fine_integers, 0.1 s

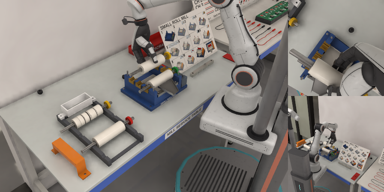R 514 47 984, -76 21 -61, 60 -15 -79, 43, tips 21 36 176, 34 101 178, 9 101 178, -15 61 79, -31 59 72. Base. Camera -81 1126 1762, 40 -67 -63, -86 -51 0
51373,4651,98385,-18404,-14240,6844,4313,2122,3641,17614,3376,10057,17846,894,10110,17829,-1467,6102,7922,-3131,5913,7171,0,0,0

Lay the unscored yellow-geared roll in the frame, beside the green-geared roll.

51604,3286,96141,-18105,-14045,7268,2828,2357,6362,16815,3155,8375,17397,810,8501,17271,-1503,6148,7890,-3042,5860,7246,7,-8,0
